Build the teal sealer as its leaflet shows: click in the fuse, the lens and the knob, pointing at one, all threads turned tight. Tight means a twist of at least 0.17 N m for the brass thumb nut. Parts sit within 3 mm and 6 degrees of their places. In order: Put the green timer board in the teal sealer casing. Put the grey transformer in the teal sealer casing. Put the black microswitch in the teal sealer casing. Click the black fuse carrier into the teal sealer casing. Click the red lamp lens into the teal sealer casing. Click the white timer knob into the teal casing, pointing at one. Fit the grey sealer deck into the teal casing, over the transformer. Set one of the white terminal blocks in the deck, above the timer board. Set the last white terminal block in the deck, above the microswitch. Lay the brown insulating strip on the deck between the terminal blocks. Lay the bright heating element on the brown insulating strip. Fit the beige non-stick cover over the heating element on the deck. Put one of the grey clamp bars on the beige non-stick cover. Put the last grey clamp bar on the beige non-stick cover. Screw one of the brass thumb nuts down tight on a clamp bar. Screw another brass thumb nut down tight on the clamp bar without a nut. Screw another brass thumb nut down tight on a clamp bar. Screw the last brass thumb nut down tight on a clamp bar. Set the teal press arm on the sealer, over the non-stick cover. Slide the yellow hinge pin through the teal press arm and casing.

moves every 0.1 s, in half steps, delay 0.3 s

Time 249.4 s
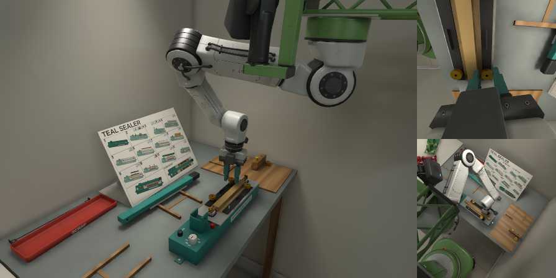C522 R528640480500600500408500538030e487519443

R500500500500414500500
R500500498500396500500e486556435
R500500500500394500500
R500498500500392500500
R500498502500394502500
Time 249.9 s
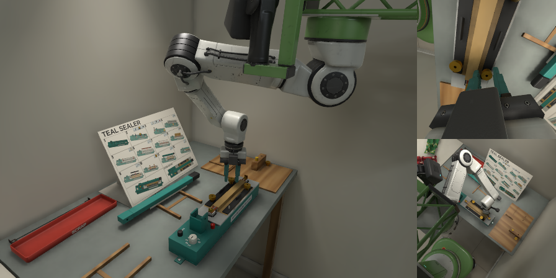C522 R528640480500600500400500499030e486522439

R502500500500394502500
R502500500500394500500
R500500500500392500500
R500500500500392500500
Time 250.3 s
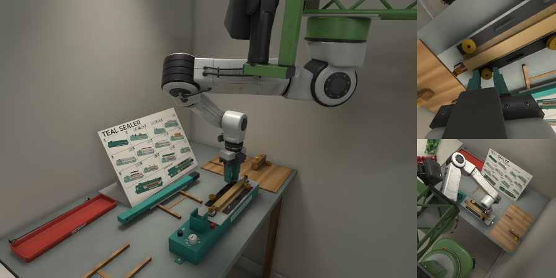C522 R528640480500600500430500428030e485533428

R500500500500394500500
R500498500500394500500e510544471
R500500500500394500500
R500500500500394500500
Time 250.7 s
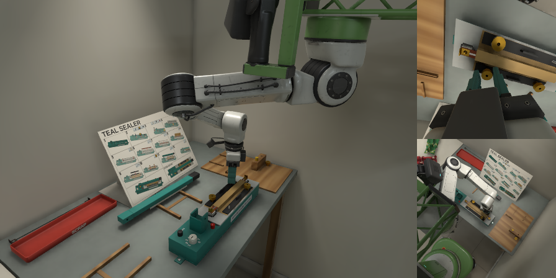C522 R528640480501600500502500400030e486544419

R500500500498394500500
R502498498498400500500
R502500500500436502500
R500500500
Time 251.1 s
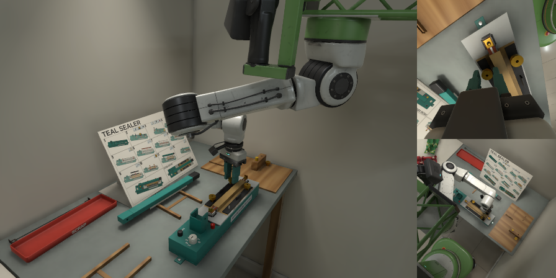C522 R528640480501600500572500430030e488554412

hold
hold
R500500500500456500500e506516492
R500500500500412498500
